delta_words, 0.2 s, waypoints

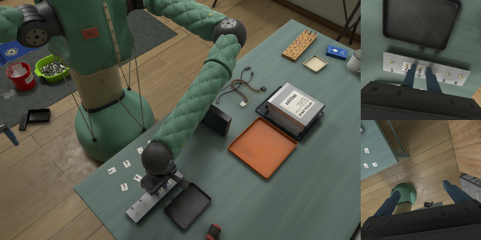R -482 671 378, 0 100 0, -82 0 -57, 110. L -42 893 372, 0 100 0, -68 0 -74, 26. Camera 919, 2 81 59, 100 -3 0

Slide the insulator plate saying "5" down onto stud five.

R right 0 tipaway 0 L down 2 tipaway 0
